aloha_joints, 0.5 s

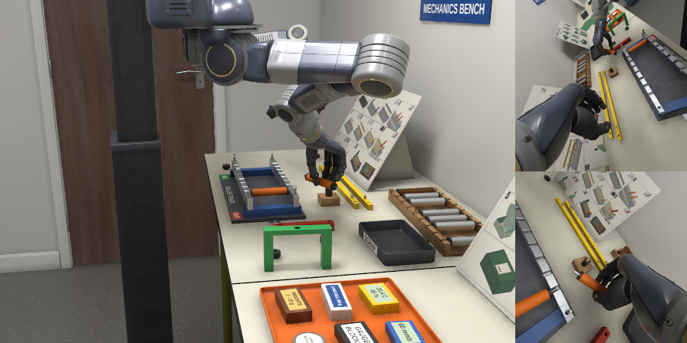R joints 36 86 -126 133 19 -63 96, 326 -56 93, 0 5 -100, 89 45 2, 15, tips 15 31 124, 21 61 125, 4 61 125, -12 59 121, -28 59 110. L joints 79 82 -83 93 118 -85 -70, 401 300 204, 0 0 -100, -9 100 0, 26, tips 15 -26 125, 21 -67 126, 4 -67 125, -13 -68 122, -27 -69 109. Torso joints 612. Base. Camera -125 -1363 511, 21 94 -28, 98 -22 -2
[1.373, 1.439, -1.448, 1.631, 2.055, -1.475, -1.226, 0.27, 0.015, -0.026, 0.125, 0.021, -0.067, 0.126, 0.004, -0.067, 0.125, -0.013, -0.068, 0.122, -0.027, -0.069, 0.109, 0.626, 1.504, -2.193, 2.315, 0.339, -1.096, 1.682, 0.15, 0.015, 0.031, 0.124, 0.021, 0.061, 0.125, 0.004, 0.061, 0.125, -0.012, 0.059, 0.121, -0.028, 0.059, 0.110, 0.612, 0.000, 0.000, 0.000]

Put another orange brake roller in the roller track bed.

[1.373, 1.439, -1.448, 1.631, 2.055, -1.475, -1.226, 0.27, 0.015, -0.026, 0.125, 0.021, -0.067, 0.126, 0.004, -0.067, 0.125, -0.013, -0.068, 0.122, -0.027, -0.069, 0.109, 0.533, 1.516, -2.243, 2.320, 0.241, -0.893, 1.546, 0.00, 0.016, 0.048, 0.119, 0.021, 0.051, 0.122, 0.004, 0.059, 0.123, -0.012, 0.057, 0.120, -0.028, 0.059, 0.110, 0.612, 0.000, 0.000, 0.000]
